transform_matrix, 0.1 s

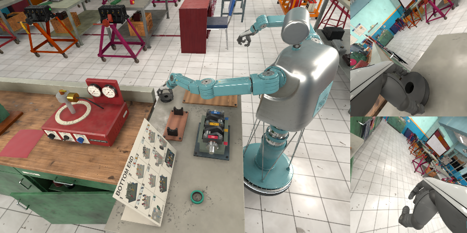R 522 -239 202, 0 0 -100, 100 1 0, 13, tips 17 27 107, 17 66 108, 6 44 74. L 685 430 9, 0 0 -100, -94 -35 0, 81, tips 16 0 125, 23 -97 127, 6 -96 125. Base. Camera -265 1116 938, 56 -44 -70, -67 -74 -7
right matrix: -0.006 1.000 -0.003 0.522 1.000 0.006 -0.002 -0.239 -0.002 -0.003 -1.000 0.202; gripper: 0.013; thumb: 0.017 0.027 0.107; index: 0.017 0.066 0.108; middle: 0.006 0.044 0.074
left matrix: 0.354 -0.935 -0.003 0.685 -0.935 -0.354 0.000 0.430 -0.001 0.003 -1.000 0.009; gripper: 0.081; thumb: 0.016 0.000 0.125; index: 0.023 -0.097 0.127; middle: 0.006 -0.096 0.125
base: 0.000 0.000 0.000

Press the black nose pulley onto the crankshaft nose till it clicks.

right matrix: -0.006 1.000 -0.002 0.521 1.000 0.006 -0.002 -0.239 -0.002 -0.002 -1.000 0.202; thumb: 0.016 0.027 0.107; index: 0.018 0.067 0.108; middle: 0.006 0.044 0.073
left matrix: 0.354 -0.935 0.001 0.681 -0.935 -0.354 -0.001 0.420 0.001 -0.001 -1.000 0.044; gripper: 0.067; thumb: 0.017 -0.032 0.123; index: 0.022 -0.086 0.129; middle: 0.006 -0.078 0.124
